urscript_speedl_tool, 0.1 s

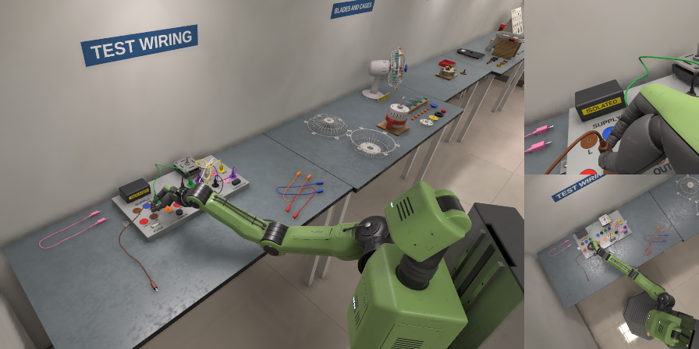R -309 879 919, -70 69 -18, -25 0 97, 1, tips 16 36 124, 16 58 125, 7 46 63, -10 43 56. Base. Camera 957, 5 61 79, 100 -9 0

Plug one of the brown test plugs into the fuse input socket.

speedl(in_tool([-0.020, 0.001, 0.012, 0.00, 0.00, 0.00]), a=5)
rq_move(255)
set_thumb([0.000, 0.000, 0.000])
set_index([0.000, 0.000, 0.000])
set_middle([0.000, 0.000, 0.000])
set_ring([0.000, 0.000, 0.000])
set_base([0.000, 0.000, 0.00])
